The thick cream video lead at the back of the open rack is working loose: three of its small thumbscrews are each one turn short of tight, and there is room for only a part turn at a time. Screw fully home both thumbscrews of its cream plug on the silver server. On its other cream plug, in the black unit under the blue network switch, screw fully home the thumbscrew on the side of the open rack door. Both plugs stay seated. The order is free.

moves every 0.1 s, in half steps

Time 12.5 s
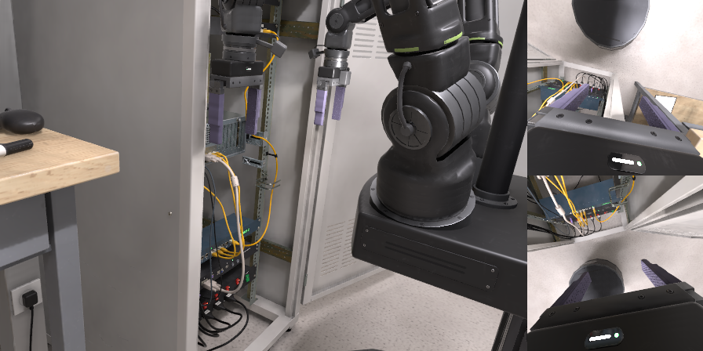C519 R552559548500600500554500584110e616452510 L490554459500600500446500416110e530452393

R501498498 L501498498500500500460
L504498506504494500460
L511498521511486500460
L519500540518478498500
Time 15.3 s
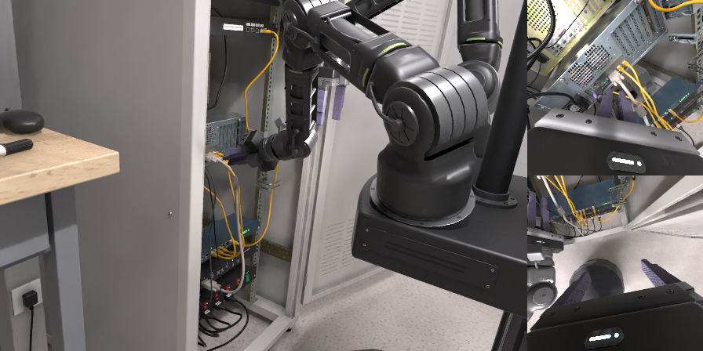C519 R552559548500600500554500584110e616452510 L482591542430541559563574524013e523493455

hold
hold
hold
hold
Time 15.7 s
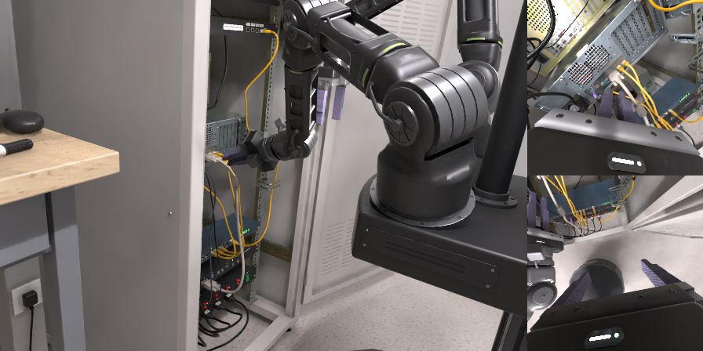C519 R552559548500600500554500584110e616452510 L482592542430541559563574524013e523494455

L501496498
hold
hold
hold
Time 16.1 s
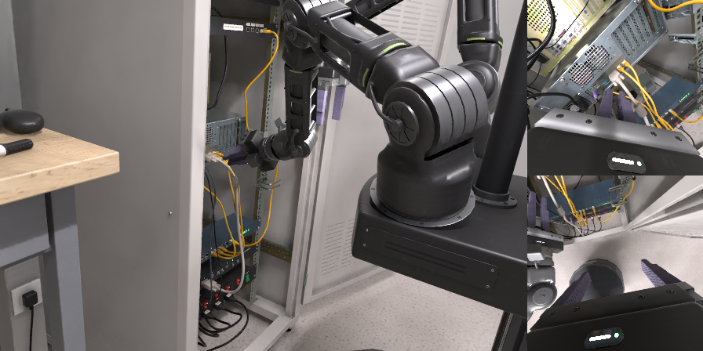C519 R552559548500600500554500584110e616452510 L482591542430541559563574524013e523493454

L493504502504500506500e508514512
L484510507508500512500
L480516514513502516500
L473520515518504520500
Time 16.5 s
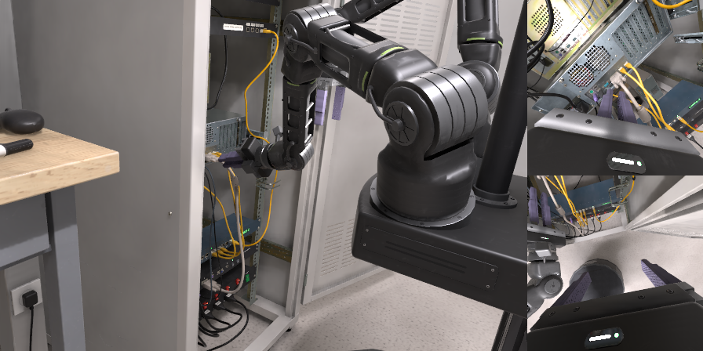C519 R552559548500600500554500584110e616452510 L478594544427529562556577529013e524500458

L473520515521506523500
L474514516521506523500
L480510514517504517500
L485506511512502513500
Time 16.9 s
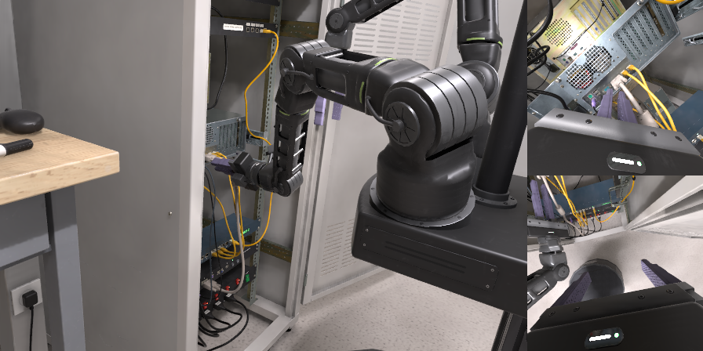C519 R552559548500600500554500584110e616452510 L472598548427510567546580538013e524516461

L486502509
L488500508
L493496508
L495496507
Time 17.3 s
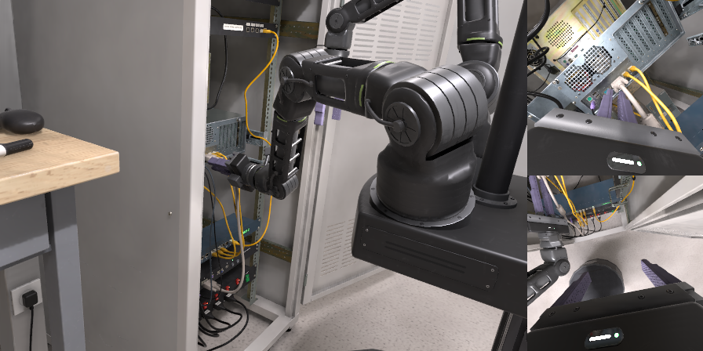C519 R552559548500600500554500584110e616452510 L470598550427507568544581539013e524520462

hold
L500498500
hold
hold
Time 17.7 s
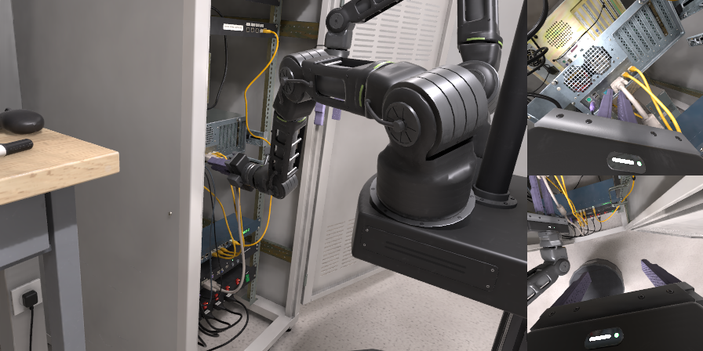C519 R552559548500600500554500584110e616452510 L470598551427507568544581539013e524520462

L500496500502500501487
hold
L499498497500500500500
hold
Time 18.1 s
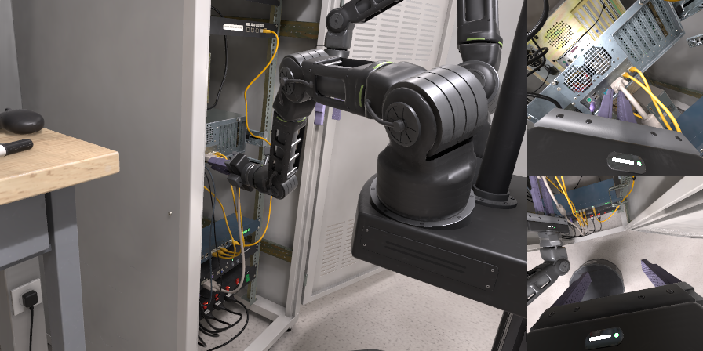C519 R552559548500600500554500584110e616452510 L470598551427507568544581539008e524520462

hold
hold
L501498498500500500500
L499496497477502521500
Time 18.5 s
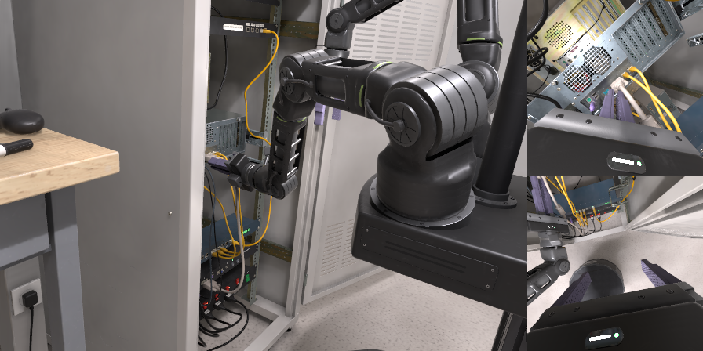C519 R552559548500600500554500584110e616452510 L470598551427507568542583537007e524520462

L499492497447506548500
L498490499429508567500e548484521
L498490499422508573500
L500490500419508576500
